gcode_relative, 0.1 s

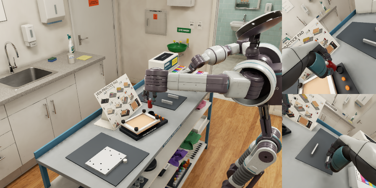R 598 -281 163, 0 1 -100, 100 -5 0, 24, tips 21 35 153, 30 80 155, 6 80 154. L 709 54 147, -1 1 -100, -97 25 1, 27, tips 21 -35 153, 33 -83 154, 8 -83 154. Base. Camera -115 1495 1023, 48 -76 -44, -85 -52 -3

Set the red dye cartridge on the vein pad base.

T1 G91 G1 X0.0 Y0.0 Z0.0 A0.0 B0.0 C0.0 S24.9
T2 G91 G1 X-0.5 Y-2.4 Z-9.9 A0.0 B0.0 C0.0 S12.2
